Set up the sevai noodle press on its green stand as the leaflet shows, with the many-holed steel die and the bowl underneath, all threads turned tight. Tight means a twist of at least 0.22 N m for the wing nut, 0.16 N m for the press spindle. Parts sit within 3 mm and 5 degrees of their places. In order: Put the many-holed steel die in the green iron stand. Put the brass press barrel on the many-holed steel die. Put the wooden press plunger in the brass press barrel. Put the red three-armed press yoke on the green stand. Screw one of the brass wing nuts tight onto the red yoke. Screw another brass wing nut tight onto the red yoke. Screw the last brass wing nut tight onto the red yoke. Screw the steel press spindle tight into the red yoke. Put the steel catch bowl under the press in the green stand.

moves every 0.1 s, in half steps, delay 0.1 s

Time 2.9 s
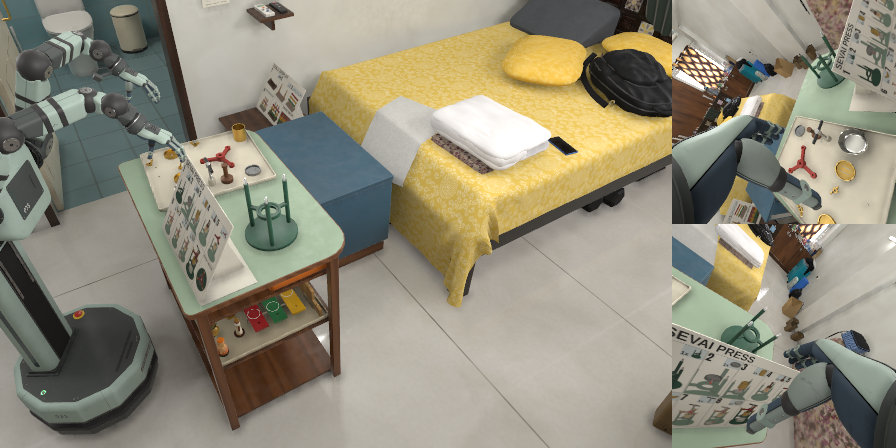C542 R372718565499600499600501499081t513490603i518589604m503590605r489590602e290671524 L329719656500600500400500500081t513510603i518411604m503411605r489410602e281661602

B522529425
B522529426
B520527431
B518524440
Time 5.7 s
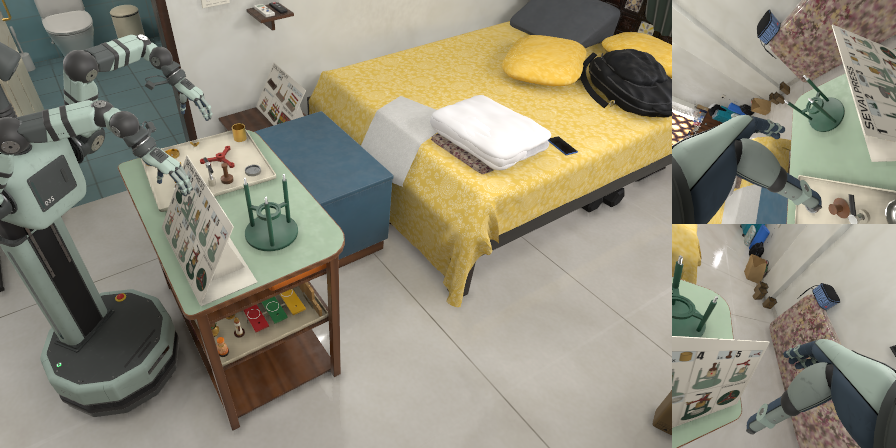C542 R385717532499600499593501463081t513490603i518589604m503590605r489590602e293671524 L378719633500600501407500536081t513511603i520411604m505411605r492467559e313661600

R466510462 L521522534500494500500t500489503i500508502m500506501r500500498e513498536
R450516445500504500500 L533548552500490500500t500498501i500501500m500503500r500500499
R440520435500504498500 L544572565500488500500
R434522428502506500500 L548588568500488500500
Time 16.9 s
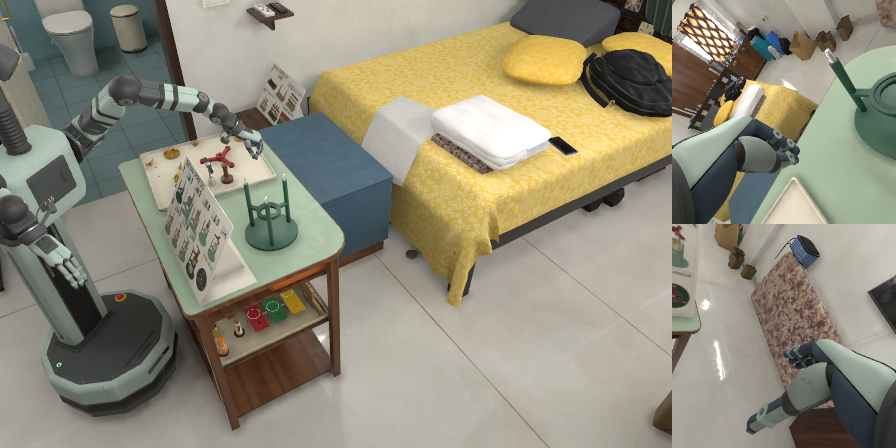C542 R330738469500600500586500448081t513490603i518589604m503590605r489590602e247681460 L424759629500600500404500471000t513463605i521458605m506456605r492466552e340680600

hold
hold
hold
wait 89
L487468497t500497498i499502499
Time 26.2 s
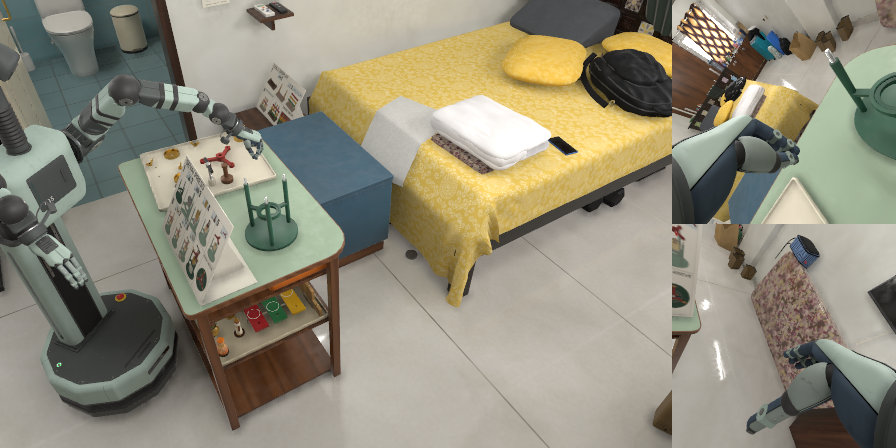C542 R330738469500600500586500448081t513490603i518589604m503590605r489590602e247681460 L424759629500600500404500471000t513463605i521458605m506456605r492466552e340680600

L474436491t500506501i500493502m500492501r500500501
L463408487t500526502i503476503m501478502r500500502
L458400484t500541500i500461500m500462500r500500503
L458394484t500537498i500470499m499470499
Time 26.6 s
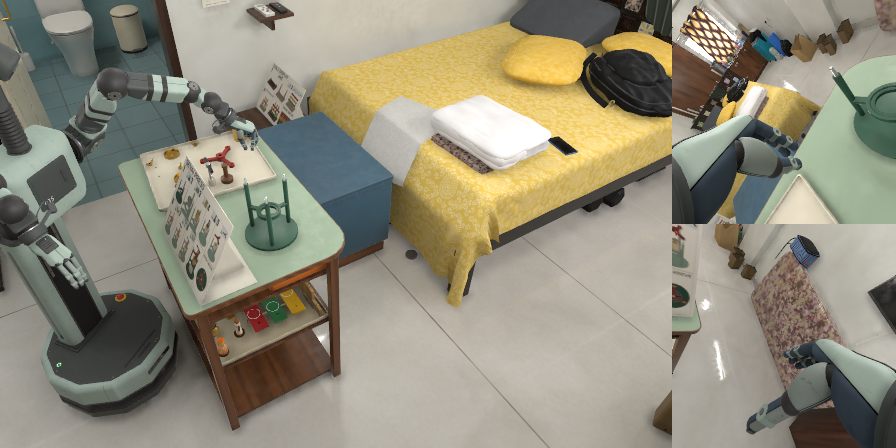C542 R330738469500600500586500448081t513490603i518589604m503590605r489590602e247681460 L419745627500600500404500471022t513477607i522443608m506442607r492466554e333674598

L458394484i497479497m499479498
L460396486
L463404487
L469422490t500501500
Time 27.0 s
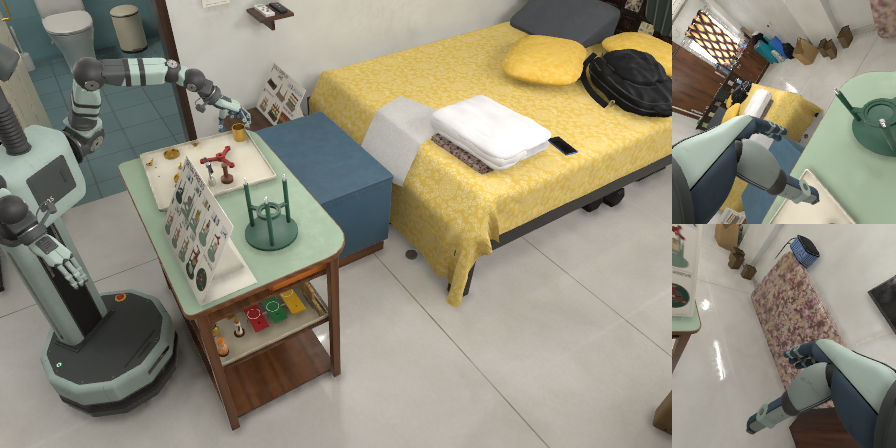C542 R330738469500600500586500448081t513490603i518589604m503590605r489590602e247681460 L411724623500600500404500471079t512507604i520416606m505415606r492466556e320665596

L476442493
L487468497
hold
hold
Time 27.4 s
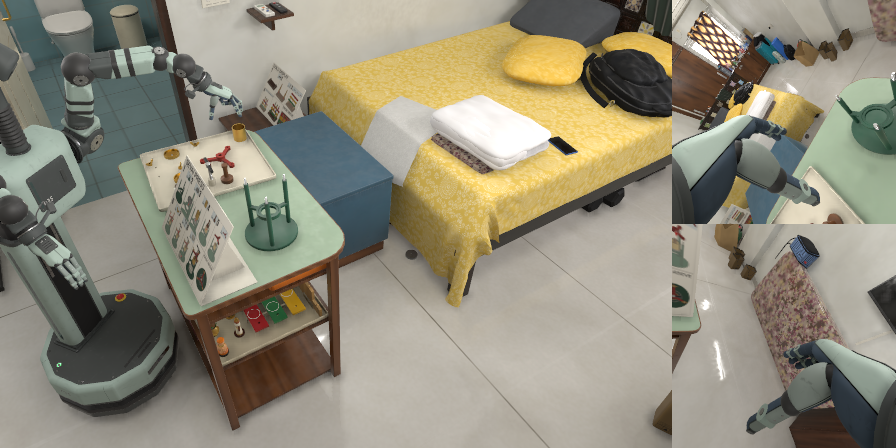C542 R330738468500600500586500448081t513490603i518589604m503590605r489590602e247681460 L407713621500600500404500471080t512507604i520415606m505414606r492466556e313662597

hold
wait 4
L498500502
L499500504
hold
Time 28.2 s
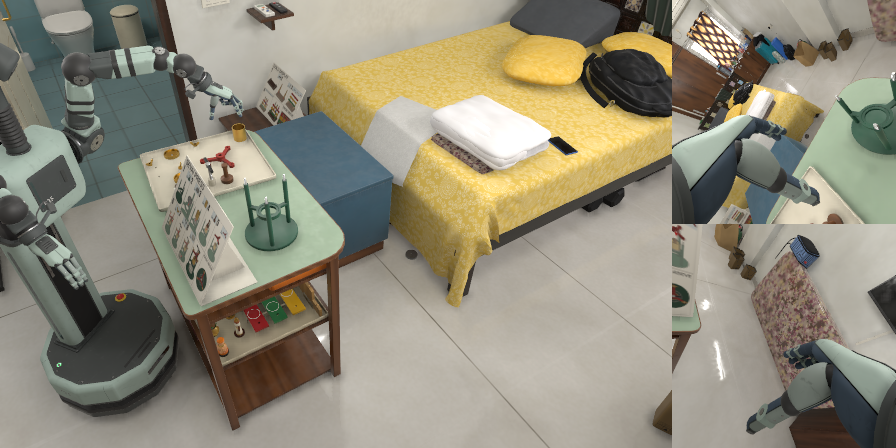C542 R330738469500600500586500448081t513490603i518589604m503590605r489590602e247681460 L407713621500600500404500471080t512507604i520415606m505414606r492466556e313662597

hold
hold
B501499500
B504495502
B508489504
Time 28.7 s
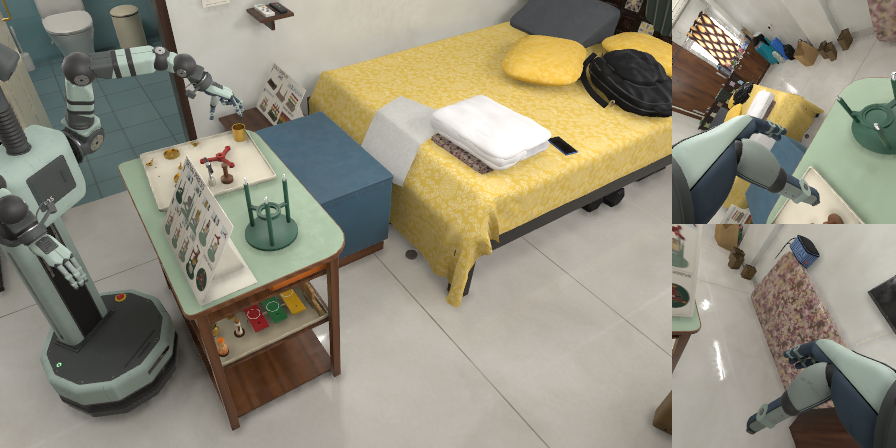C542 R330738469500600500586500448081t513490603i518589604m503590605r489590602e247681460 L407714622500600500404500471080t512507604i520415606m505414606r492466556e313662597

B512482506
B516476507
B520470509
B524465511
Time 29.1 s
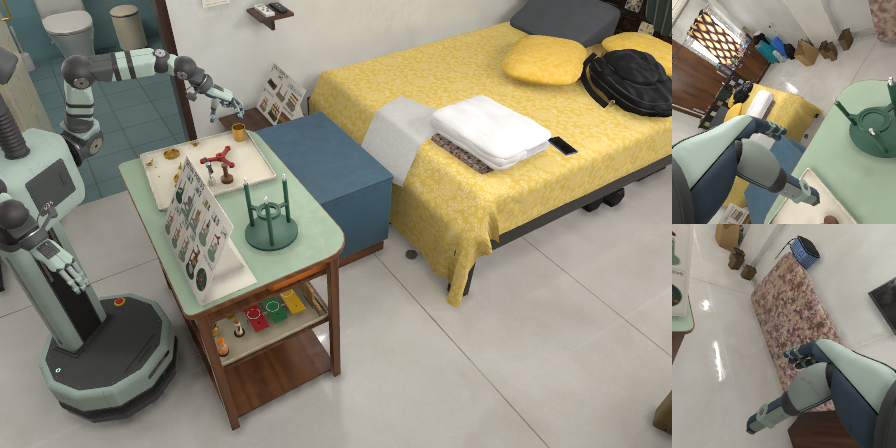C542 R333738463500600500586500450081t513490603i518589604m503590605r489590602e251681452 L408714617500600499405499469080t512507604i520415606m505414606r492466556e315662590

B527460513
B530455515
B533451516
B536447517
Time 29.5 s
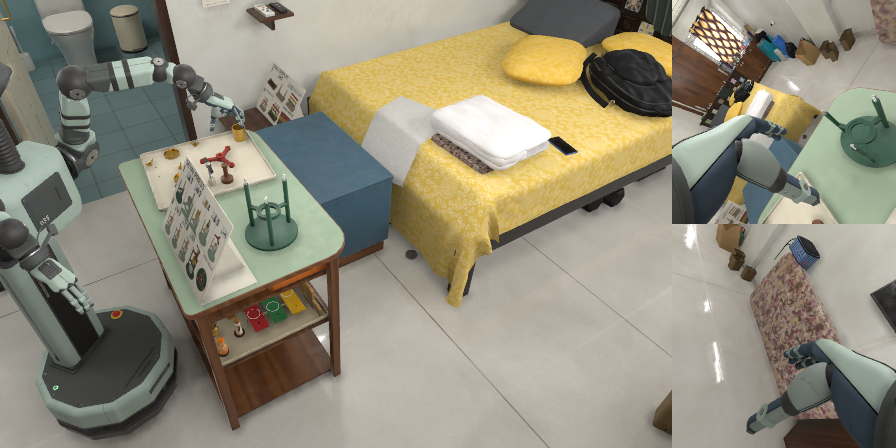C542 R342738446500600500588500453081t513490603i518589604m503590605r489590602e259681433 L411714603500600499406500466080t512507604i520415606m505414606r492466556e318662573

B539444518
B540442519
B541440519
B542439519
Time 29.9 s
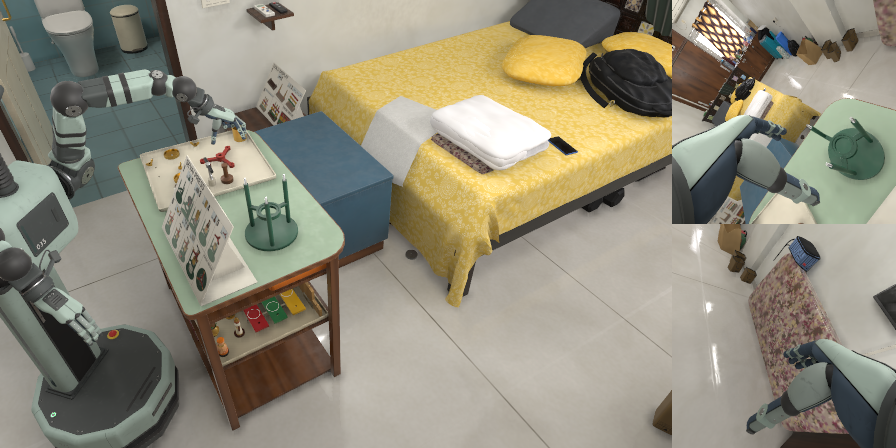C542 R354738424500600500591500457081t513490603i518589604m503590605r489590602e273681407 L416714584500600500408500461080t512507604i520415606m505414606r492466556e325662550

B543438520
B543438520
B543438520
B542439519
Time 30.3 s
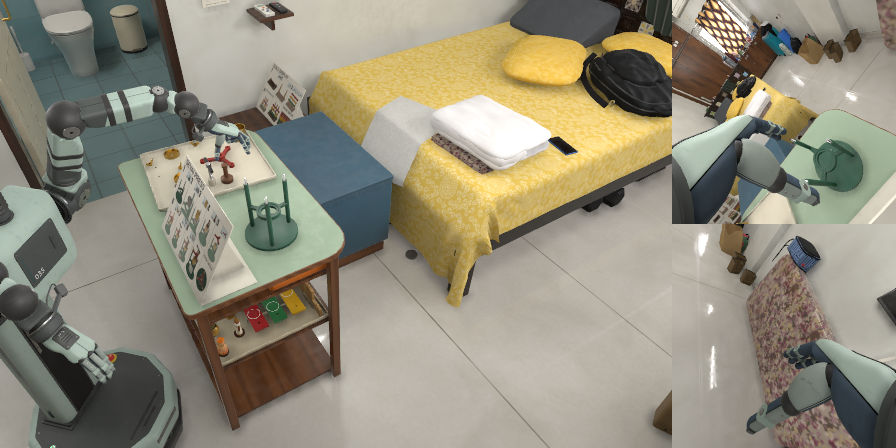C542 R370738400500600500593500463081t513490603i518589604m503590605r489590602e290681378 L422713563500600500410500456080t512507604i520415606m505414606r492466556e333662524

B541441519
B539444518
B537447518
B534450516
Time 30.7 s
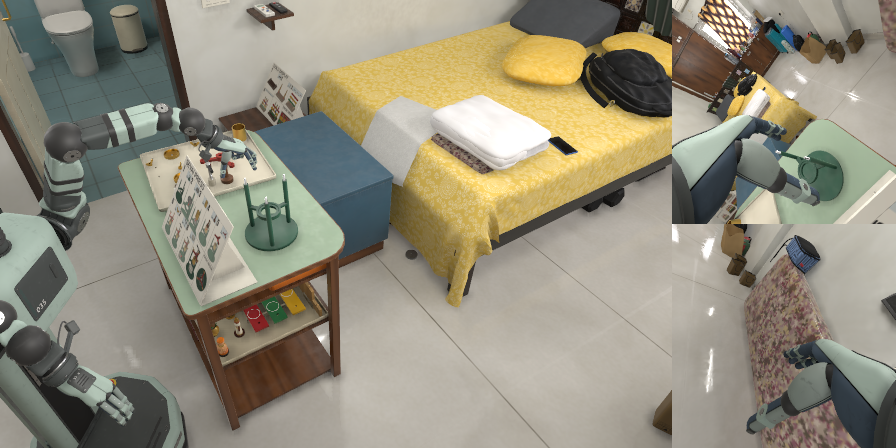C542 R387738377500600500595500468081t513490603i518589604m503590605r489590602e308681351 L430713543500600500413500451080t512507604i520415606m505414606r492466556e343662499

L497500505 B531454515
B528458513
B525463512
B522469510
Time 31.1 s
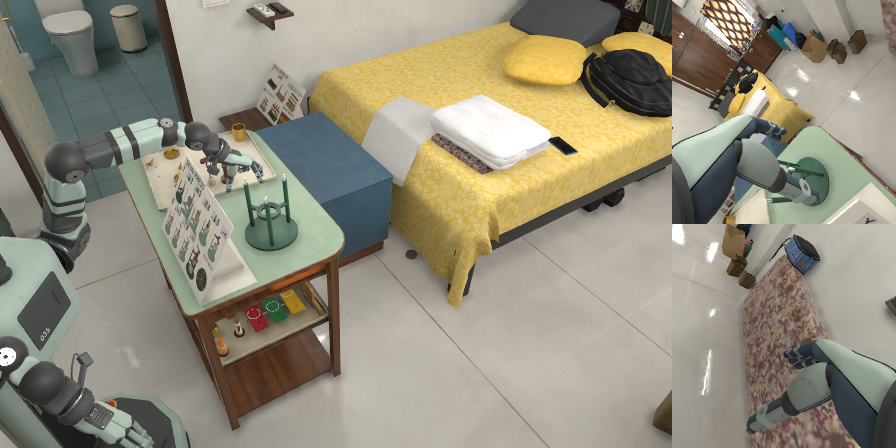C542 R401738360500600500596500472081t513490603i518589604m503590605r489590602e323681331 L436713528500600500415500447080t512507604i520415606m505414606r492466556e351662481

B518475508
B513480506
B509486505
B505493503
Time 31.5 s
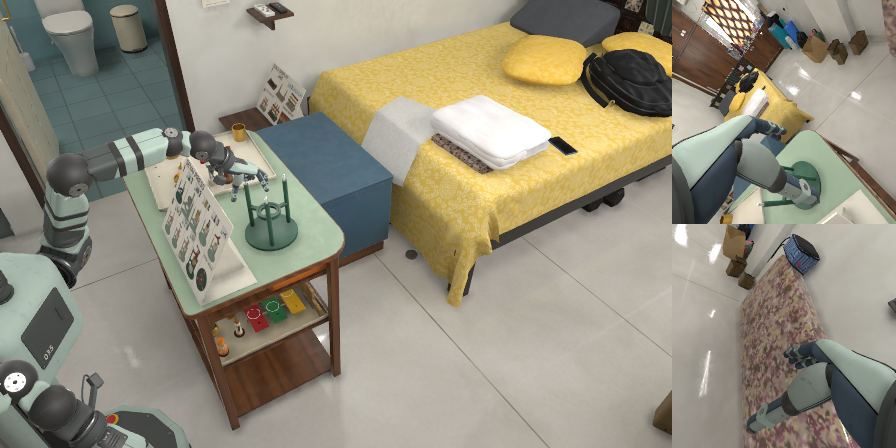C542 R409738351499600500597501474081t513490603i518589604m503590605r489590602e332680320 L441714520500600500416500445080t512507604i520415606m505414606r492466556e357662470

B503498501
B505498502
B511497506
B518495510
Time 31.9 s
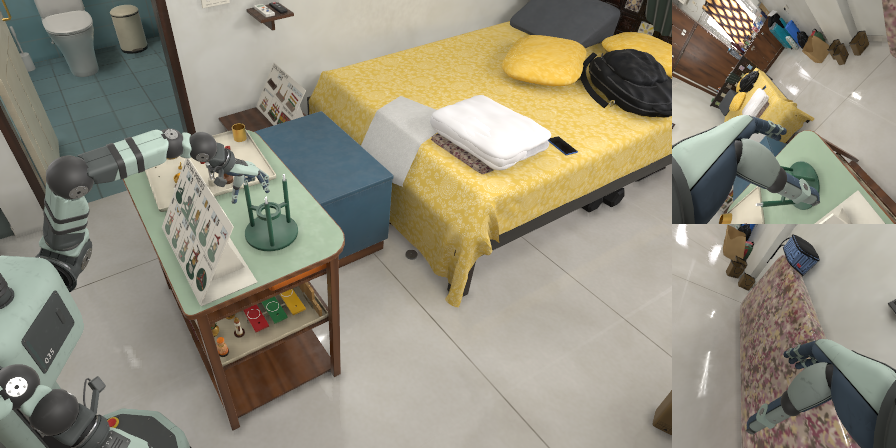C542 R411738350500600500597500475081t513490603i518589604m503590605r489590602e334680318 L441713519500600500417500445080t512507604i520415606m505414606r492466556e358662468

B525493512
B531491515
B536489518
B541488521
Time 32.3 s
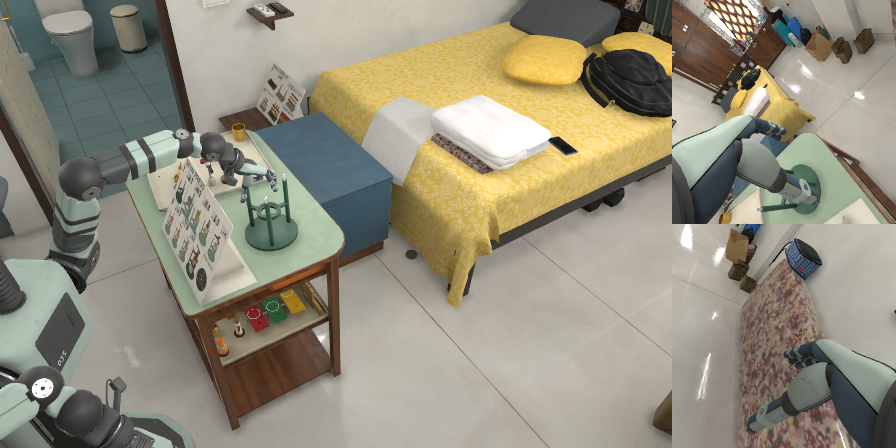C542 R423738350500600500598500478081t513490603i518589604m503590605r489590602e348681315 L448714520500600500419500442080t512507604i520415606m505414606r492466556e367662467

B546487523
B550487525
B554486527
B557485529
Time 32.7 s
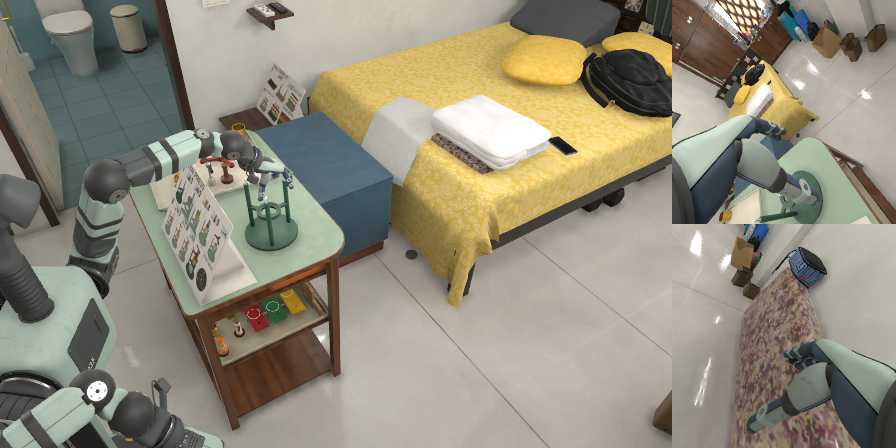C542 R446738351500600500599500485081t513490603i518589604m503590605r489590602e373681312 L459713522500600500423500437080t512507604i520415606m505414606r492466556e382662464

B560484530
B561483530
B562483531
B562483531
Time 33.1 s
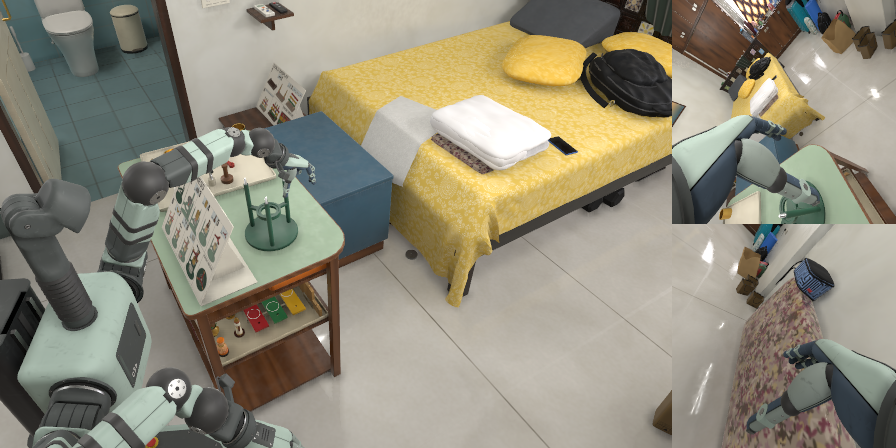C542 R476738355500600500600500493081t513490603i518589604m503590605r489590602e406681310 L475714527500600500428500430080t512507604i520415606m505414606r492466556e402662462

B562483531
B561484531
B560484530
B558485529
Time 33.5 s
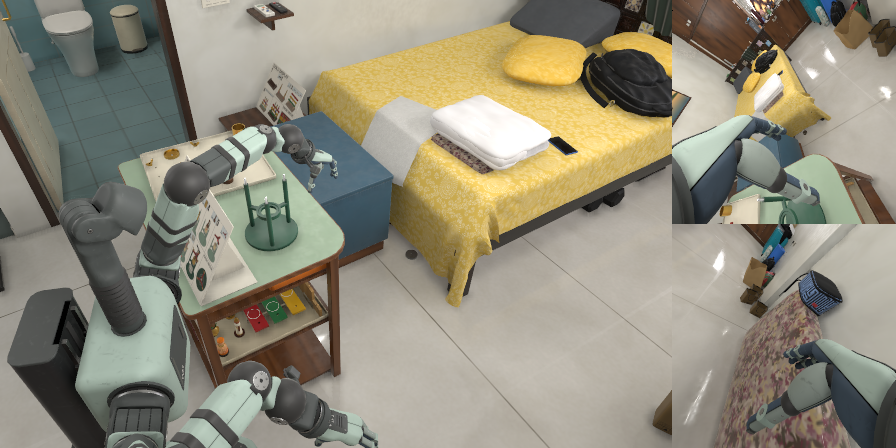C542 R507738362500600500600500502081t513490603i518589604m503590605r489590602e441681311 L490714533500600500435500424080t512507604i520415606m505414606r492466556e424662462

B554485527
B550486525
B546487523
B542489521
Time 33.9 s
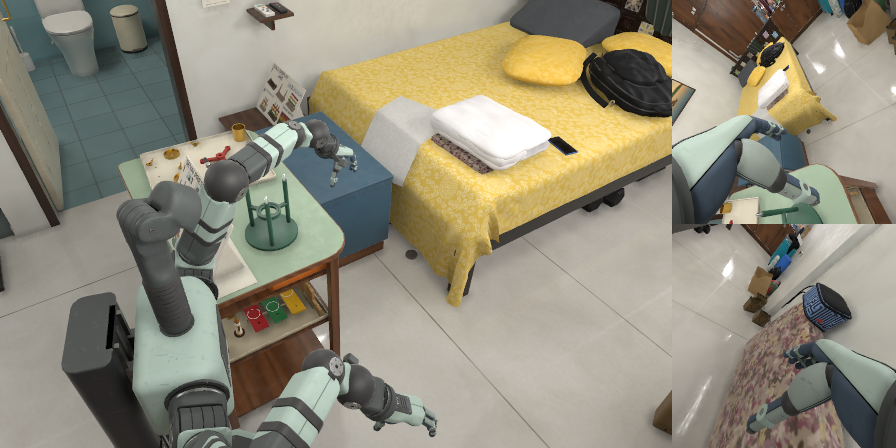C542 R534738371499600500599501510081t513490603i518589604m503590605r489590602e472681314 L504714540500600500441499419080t512507604i520415606m505414606r492466556e443662463

B537490519
B531491516
B525492513
B519494510
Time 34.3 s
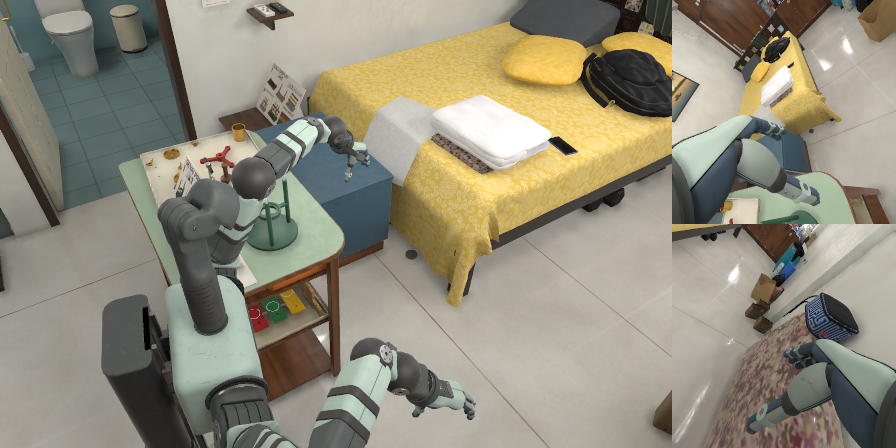C542 R552738378500600500599501516081t513490603i518589604m503590605r489590602e494681318 L512714545500600500446500416080t512507604i520415606m505414606r492466556e456662465

B513496506
B507499503
B503500501
B505500502
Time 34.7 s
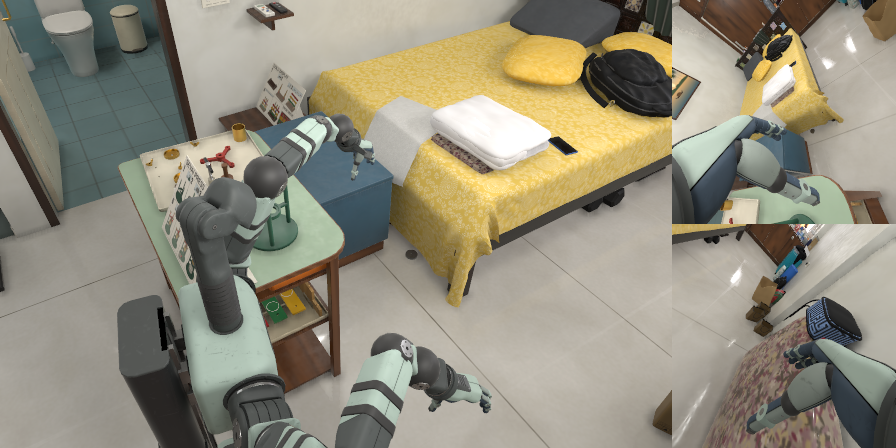C542 R558738381500600500598500518081t513490603i518589604m503590605r489590602e502681319 L516713547500600500447500415080t512507604i520415606m505414606r492466556e461662466

B510500503
B516501505
B521501506
B526501508
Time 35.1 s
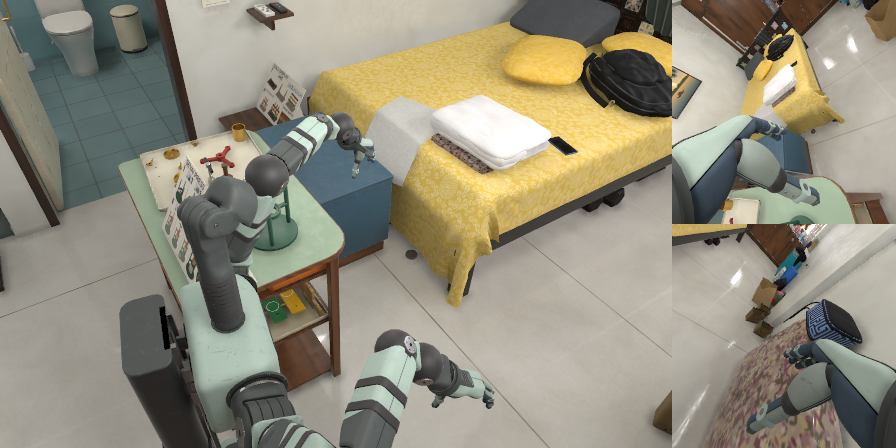C542 R561738383500600500598500519081t513490603i518589604m503590605r489590602e506681322 L517713549500600500448500414080t512507604i520415606m505414606r492466556e464662468

B531502510
B535502511
B539502512
B543503513
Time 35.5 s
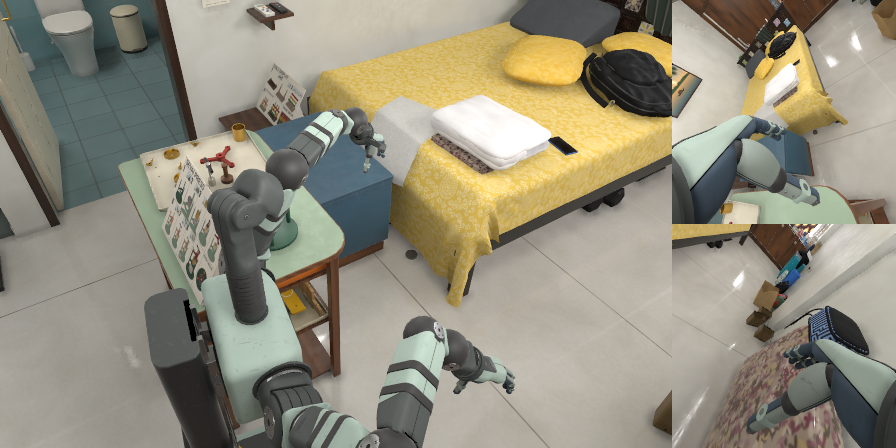C542 R574738392500600500598500521081t513490603i518589604m503590605r489590602e520681329 L525713556500600500450500413080t512507604i520415606m505414606r492466556e474662474

B547503515
B550503516
B553503517
B556504517
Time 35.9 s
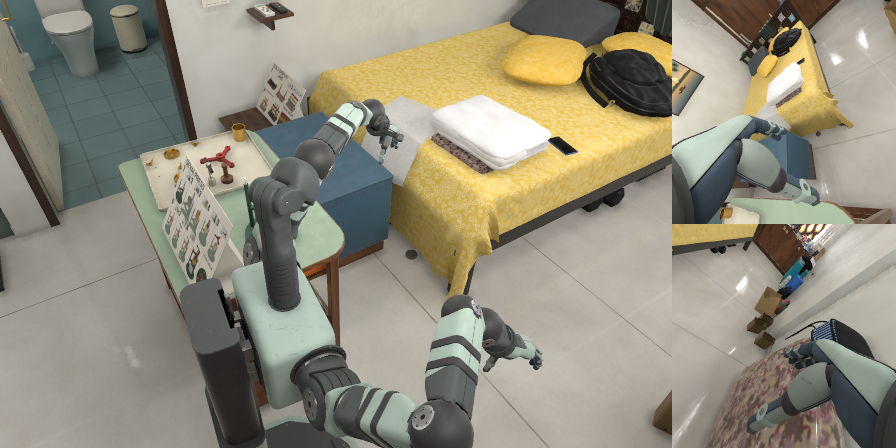C542 R592738406500600500597500525081t513490603i518589604m503590605r489590602e540681340 L536714568500600500454500411080t512507604i520415606m505414606r492466556e488662483

B558504518
B560504519
B562504520
B563504520
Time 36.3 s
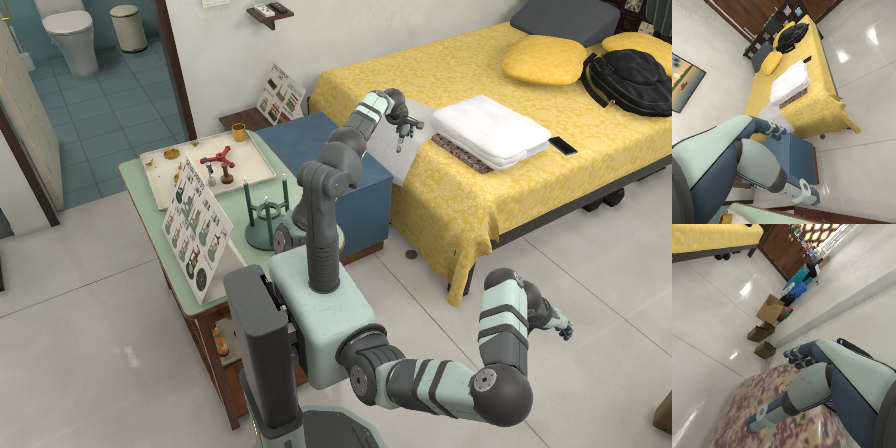C542 R613738424500600500595500530081t513490603i518589604m503590605r489590602e565681356 L549714583500600500459500409080t512507604i520415606m505414606r492466556e506662496

B564504520
B564504520
B564504520
B563504520
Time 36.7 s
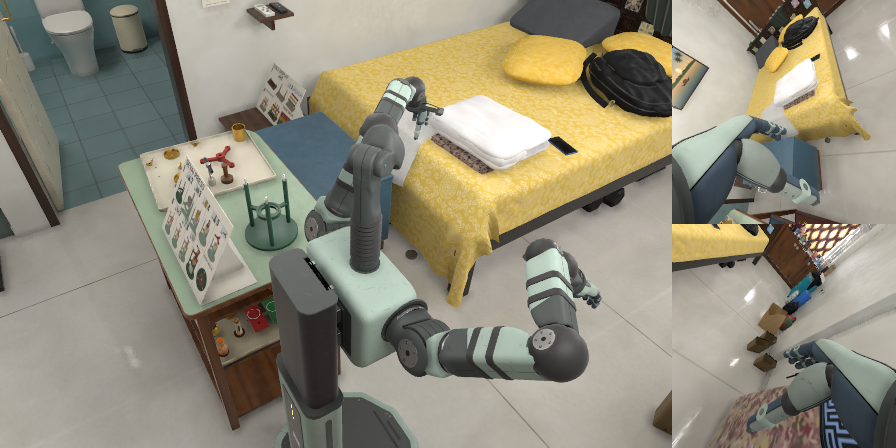C542 R636738445500600500593500536081t513490603i518589604m503590605r489590602e592681375 L563714600500600500464500407080t512507604i520415606m505414606r492466556e525662511

B562504519
B560504519
B558504518
B556504518
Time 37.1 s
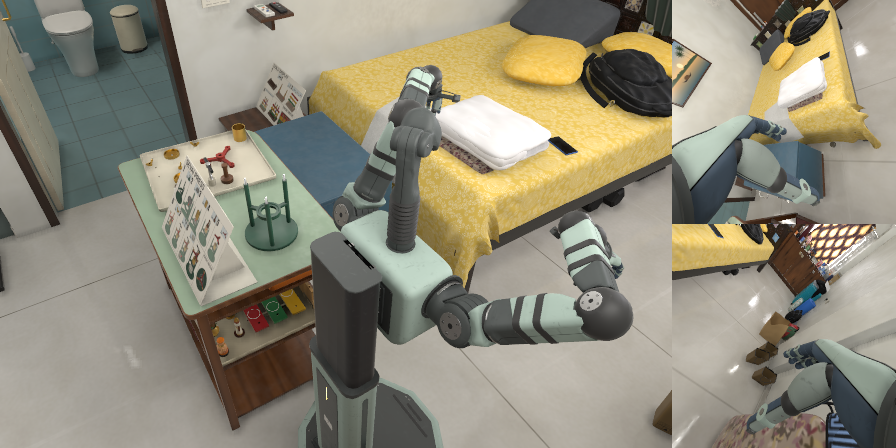C542 R657738467500600500591500541081t513490603i518589604m503590605r489590602e617681394 L576714618500600500469500405080t512507604i520415606m505414606r492466556e542662527

B554503517
B551503516
B548503515
B544503514
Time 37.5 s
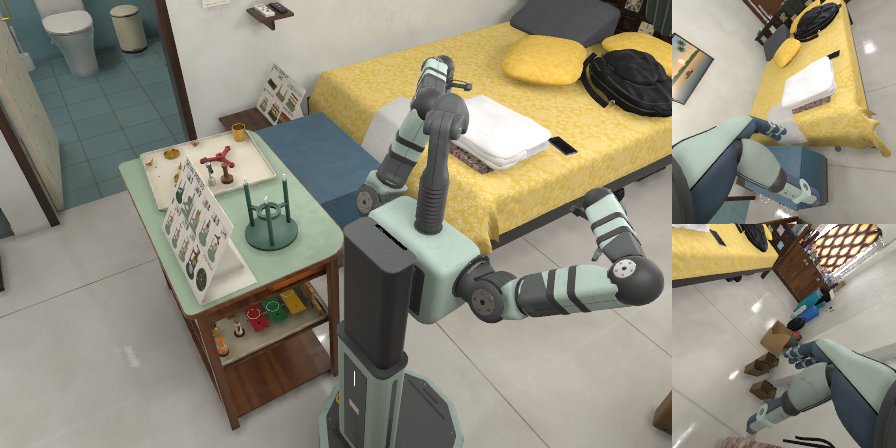C542 R675738488500600500589500545081t513490603i518589604m503590605r489590602e638681413 L586714634500600500474500403080t512507604i520415606m505414606r492466556e557662541

B540502513
B536502511
B532502510
B527501508
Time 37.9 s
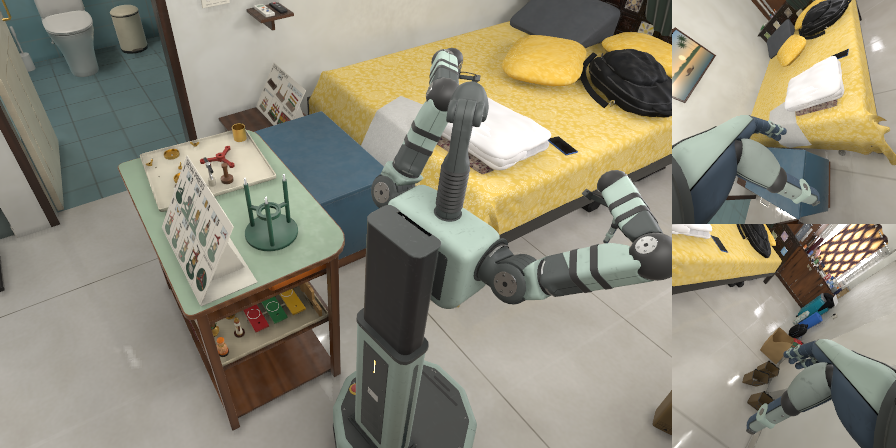C542 R687738504500600500587500549081t513490603i518589604m503590605r489590602e654681427 L593714647500600499478500402080t512507604i520415606m505414606r492466556e567662553

B522501507
B516501505
B511501504
B506500502
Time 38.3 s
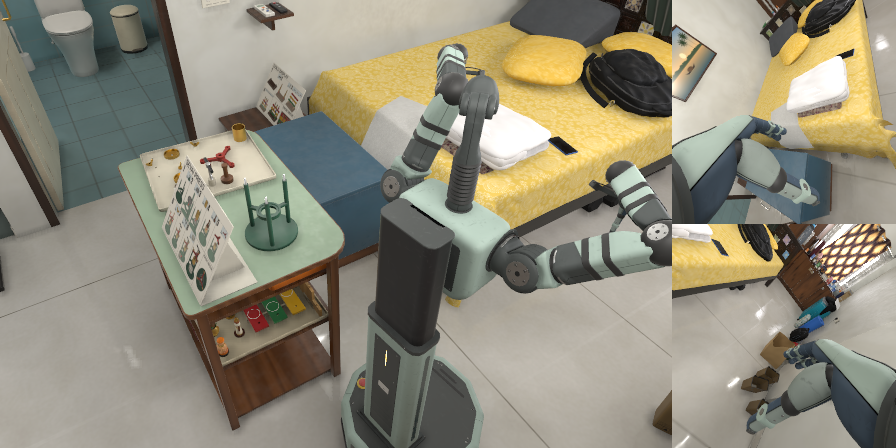C542 R694738513500600500586501551081t513490603i518589604m503590605r489590602e662681436 L597714654500600500480500402080t512507604i520415606m505414606r492466556e573662559

B504501501
B507504502
B516509505
B525513508
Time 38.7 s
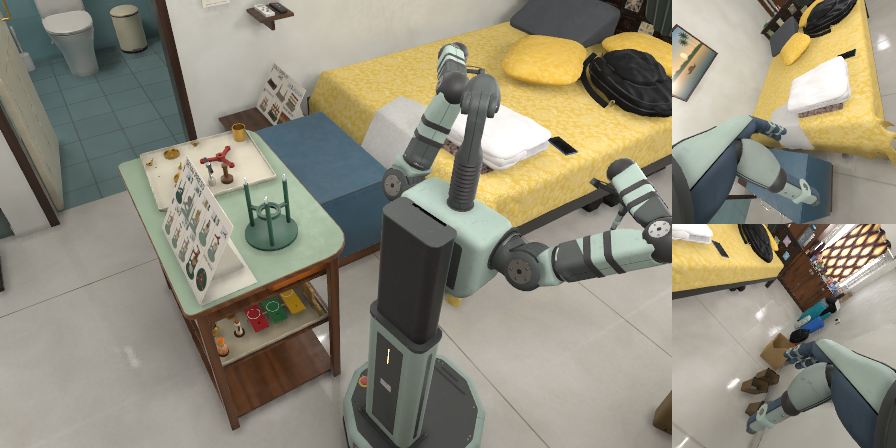C542 R695738515500600500586500551081t513490603i518589604m503590605r489590602e664681438 L597713655500600500480500402080t512507604i520415606m505414606r492466556e574662562

B533518511
B540523514
B547527516
B552529517
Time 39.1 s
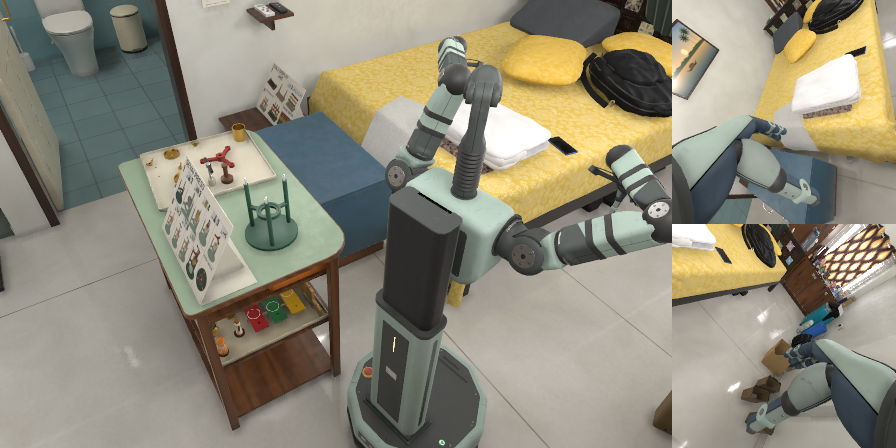C542 R700738533500600500584500554081t513490603i518589604m503590605r489590602e671680456 L597714671500600500483500401080t512507604i520415606m505414606r492466556e577662576

B555531518
B557532519
B558533519
B557533519
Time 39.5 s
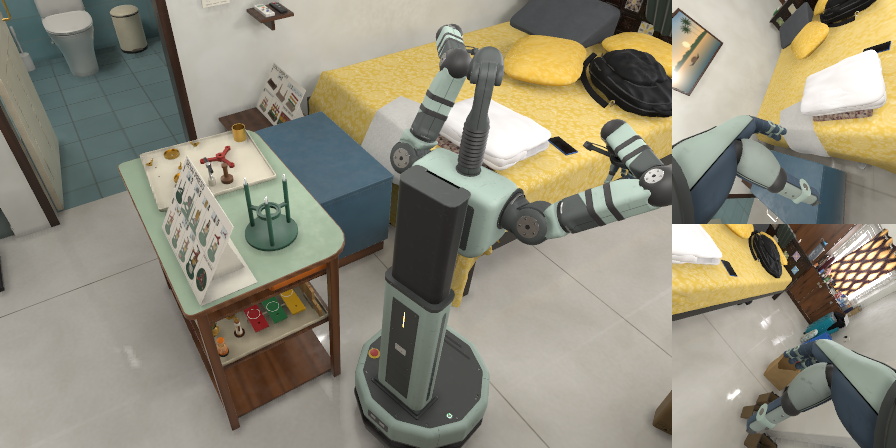C542 R706738564500600500582500558081t513490603i518589604m503590605r489590602e681681485 L597714696500600500489500401080t512507604i520415606m505414606r492466556e582662600

B555532519
B551529518
B547526516
B541523513
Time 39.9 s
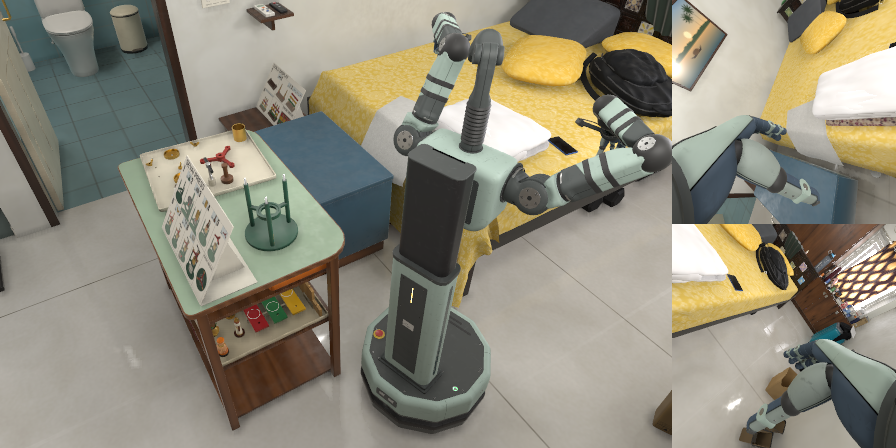C542 R711738597500600499578500562081t513490603i518589604m503590605r489590602e690681516 L594714723500600499494499400080t512507604i520415606m505414606r492466556e585662626

B534519511
B525514509
B517509506
B508505502
